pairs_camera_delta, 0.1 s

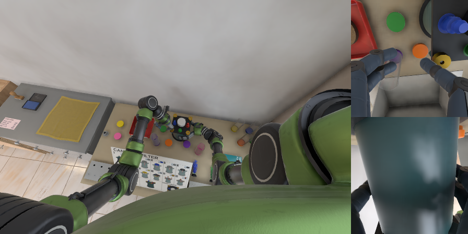R 37 80 984, -98 0 20, -9 88 -47, 99, tips 0 -55 145, 12 62 145, -12 61 146. L -68 63 890, 1 46 89, 92 35 -19, 34, tips 0 24 144, 12 -26 147, -12 -27 146. Base. Head -14 63. Camera 985, 0 -46 -89

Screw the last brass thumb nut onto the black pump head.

R: position x=+0 y=+5 z=+8 rotation rx=+0.1 ry=+0.7 rz=-0.2 grip=-15 thumb thumb_x=+0 thumb_y=+40 thumb_z=-4 index index_x=+0 index_y=-39 index_z=-1 middle middle_x=+0 middle_y=-40 middle_z=-1 | L: position x=-1 y=-9 z=-7 rotation rx=-0.1 ry=-0.2 rz=-0.1 grip=+3 thumb thumb_x=+0 thumb_y=+3 thumb_z=+1 index index_x=+0 index_y=+0 index_z=+0 middle middle_x=+0 middle_y=+0 middle_z=+0 | base forward=+0 left=+0 turn_left=+0.0 | head pan=+0.1 tilt=+0.0
